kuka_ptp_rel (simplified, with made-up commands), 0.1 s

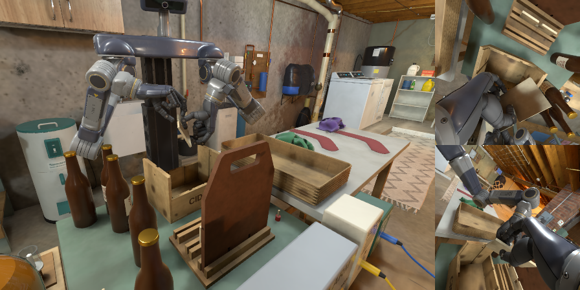R joints 55 39 -43 122 90 -88 -27, 379 -99 294, 17 47 -87, 30 81 50, 24, tips 15 27 124, 24 66 125, 6 66 125, -10 40 66, -21 39 60. L joints 8 63 -51 87 76 -103 138, 428 -92 240, -28 -85 -44, -15 -41 90, 18, tips 17 -24 107, 17 -69 108, 6 -45 63, -10 -43 55, -22 -42 51. Torso joints 591. Base. Camera 1034 -359 463, -78 51 -36, 53 85 3

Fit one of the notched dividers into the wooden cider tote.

R: PTP_REL {A1 -0.14, A2 -0.63, A3 -0.57, A4 0.00, A5 -1.00, A6 0.22, A7 -0.11}
R: GRIP(18.0)
R: SET_thumb({thumb_x 0.1, thumb_y 2.0, thumb_z 0.0})
R: SET_index({index_x 0.0, index_y -1.6, index_z 0.0})
R: SET_middle({middle_x 0.0, middle_y -1.6, middle_z 0.0})
L: GRIP(3.2)
